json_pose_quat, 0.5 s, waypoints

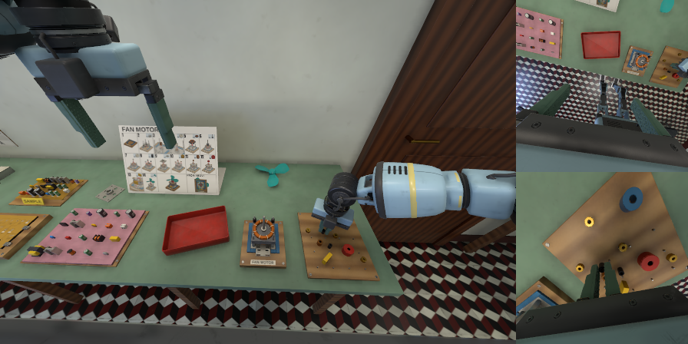R 465 -218 56, 0 -1 -100, -42 -91 1, 11. L 377 212 463, 0 0 -100, 0 -100 0, 110. Base. Head 2 42. Camera 145 2 608, 74 3 -67, 3 -100 0
{"right": {"position": [0.465, -0.218, 0.056], "rotation": [0.004, 0.977, -0.213, 0.000], "gripper": 0.011}, "left": {"position": [0.377, 0.212, 0.463], "rotation": [0.001, 1.000, 0.001, -0.001], "gripper": 0.110}, "base": [0.000, 0.000, 0.000], "head": [0.034, 0.734]}

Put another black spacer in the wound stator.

{"right": {"position": [0.440, -0.095, 0.158], "rotation": [0.004, 0.994, -0.109, 0.000], "gripper": 0.008}}
